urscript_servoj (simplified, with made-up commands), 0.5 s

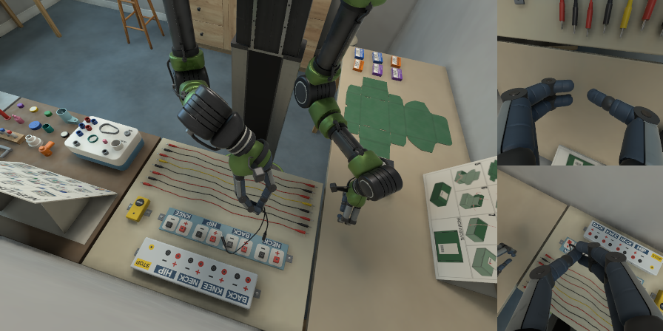R joints -33 6 120 41 -92 90, 464 115 323, 47 33 -82, 57 -82 0, 0, tips 0 -6 146, 12 2 147, -12 2 147. L joints 37 -14 109 -14 -111 -41, 313 396 82, 31 0 -95, -95 1 -31, 18, tips 0 18 130, 12 -16 130, -12 -17 131. Torso joints 760. Base. Camera 664 124 810, -52 -10 -85, -28 96 6
right: servoj([-0.5727, 0.1086, 2.0962, 0.7149, -1.6017, 1.5662])
right: rq_move(255)
right: set_thumb([0.000, -0.006, 0.146])
right: set_index([0.012, 0.002, 0.147])
right: set_middle([-0.012, 0.002, 0.147])
left: servoj([0.6487, -0.2510, 1.8951, -0.2466, -1.9379, -0.7110])
left: rq_move(219)
left: set_thumb([0.000, 0.018, 0.130])
left: set_index([0.012, -0.016, 0.130])
left: set_middle([-0.012, -0.017, 0.131])
set_torso([0.760])
set_base([0.000, 0.000, 0.0000])

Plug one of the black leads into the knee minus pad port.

right: set_thumb([0.000, 0.008, 0.139])
right: set_index([0.012, -0.009, 0.142])
right: set_middle([-0.012, -0.009, 0.142])
left: servoj([0.7362, -0.2595, 1.9162, -0.0404, -1.9248, -0.7453])
left: rq_move(202)
left: set_thumb([0.000, 0.022, 0.129])
left: set_index([0.012, -0.021, 0.130])
left: set_middle([-0.012, -0.021, 0.131])
set_base([0.000, 0.000, -0.0002])
